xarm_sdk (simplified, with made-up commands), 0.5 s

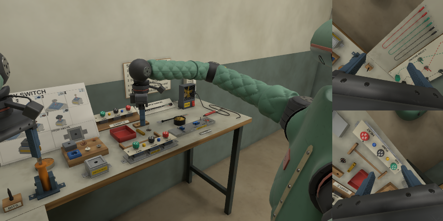R 682 -188 172, 0 0 -100, -43 90 0, 70. L 753 313 262, 0 0 -100, 0 100 0, 110. Base. Camera 324 563 535, 30 -88 -37, -95 -31 -1
right.set_servo_cartesian([681.8, -188.5, 172.1, 179.8, 0.0, -154.3])
right.set_gripper_position(540)
left.set_servo_cartesian([753.1, 313.3, 262.2, 179.9, -0.1, -180.0])
left.set_gripper_position(850)
base.move(0.0, 0.0, 0.0)

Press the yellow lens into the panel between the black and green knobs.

right.set_servo_cartesian([682.1, -188.1, 175.5, 179.8, 0.0, -154.3])
left.set_servo_cartesian([753.3, 313.1, 262.0, 179.9, -0.1, -180.0])
